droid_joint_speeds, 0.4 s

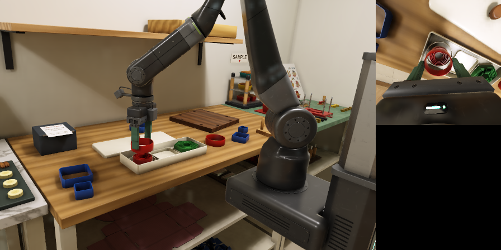R joints -48 33 97 0 50 18, 402 282 943, 0 0 -100, 49 -87 0, 72. Torso joints 471. Base. Camera -310 741 1270, 70 -65 -30, -66 -75 6

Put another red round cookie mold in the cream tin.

[0.00, 0.04, 0.02, 0.00, -0.06, 0.00, 0.38, 0.000, 0.000, 0.000, 0.000]
